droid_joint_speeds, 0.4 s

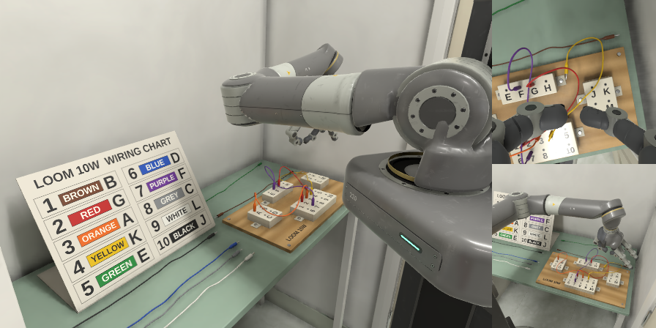R joints 55 98 -97 94 -30 -117 -127, -39 -635 180, 9 -22 -97, -94 -33 -1, 12, tips 0 -19 158, 30 125 156, 0 17 160, -30 125 157. Torso joints 849. Base. Camera 464 377 562, -27 -88 -38, -96 29 1

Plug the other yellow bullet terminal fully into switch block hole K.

[0.09, 0.03, 0.12, 0.03, 0.34, -0.10, -0.62, 0.92, 0.000, 0.000, 0.000, 0.000, 0.000, 0.000, 0.000, 0.000, 0.000, 0.000, 0.000, 0.000, 0.000, 0.000, 0.000, 0.000]
